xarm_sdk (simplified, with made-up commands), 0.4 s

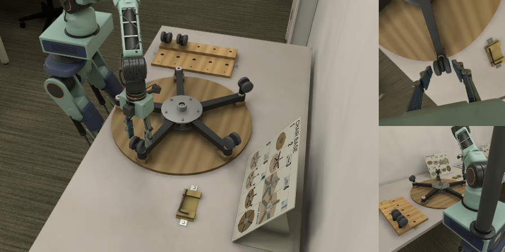R 453 -478 129, -1 -4 -100, 95 -31 0, 63. Base. Camera 845 -1361 1116, -17 69 -70, 97 25 1
arm.set_servo_cartesian([452.7, -477.6, 128.9, -180.0, 2.3, 72.1])
arm.set_gripper_position(386)
base.move(0.0, 0.0, 0.0)

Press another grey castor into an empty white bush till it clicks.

arm.set_servo_cartesian([448.4, -408.6, 164.8, -180.1, 2.2, 73.7])
base.move(0.1, 0.0, 0.0)
